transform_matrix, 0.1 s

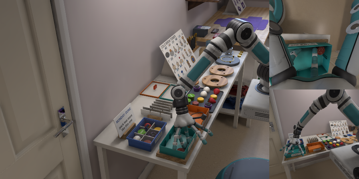R 350 495 59, -34 31 -89, 74 67 -5, 157, tips 0 -119 127, 112 -37 129, 68 94 130, -12 22 156, -51 -16 147. Base. Camera -2 1631 988, 43 -77 -47, -89 -46 -6
matrix: -0.579 0.741 -0.340 0.350 0.673 0.669 0.314 0.495 0.460 -0.048 -0.886 0.059; gripper: 0.157; thumb: 0.000 -0.119 0.127; index: 0.112 -0.037 0.129; middle: 0.068 0.094 0.130; ring: -0.012 0.022 0.156; little: -0.051 -0.016 0.147
base: 0.000 0.000 0.000

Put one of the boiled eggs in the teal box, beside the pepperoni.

matrix: -0.579 0.741 -0.340 0.350 0.673 0.670 0.314 0.495 0.460 -0.047 -0.886 0.081; index: 0.112 -0.036 0.129; middle: 0.069 0.094 0.129; ring: -0.012 0.022 0.155
